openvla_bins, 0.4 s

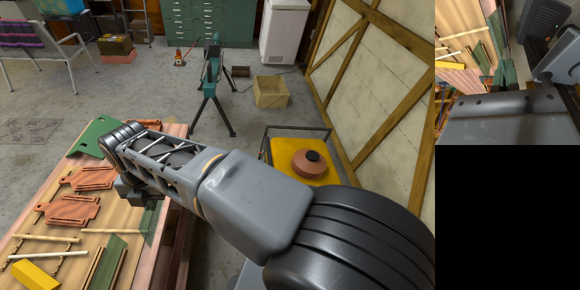R -161 137 481, 0 73 69, 100 3 -3, 2. Base. Head 28 48. Camera 1556, 0 -67 -74

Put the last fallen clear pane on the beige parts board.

61 150 95 131 132 130 1 128 128 128 128 128
